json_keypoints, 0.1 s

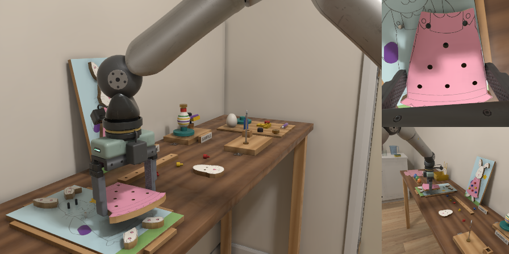R 569 179 854, -1 -1 -100, -19 -98 1, 103. Camera 160 632 1129, 50 -84 -23, -86 -51 -1
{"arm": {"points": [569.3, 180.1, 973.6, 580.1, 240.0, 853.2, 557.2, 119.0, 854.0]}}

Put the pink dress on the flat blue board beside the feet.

{"arm": {"points": [575.0, 202.0, 966.2, 575.6, 258.6, 846.2, 575.0, 145.4, 846.3]}}
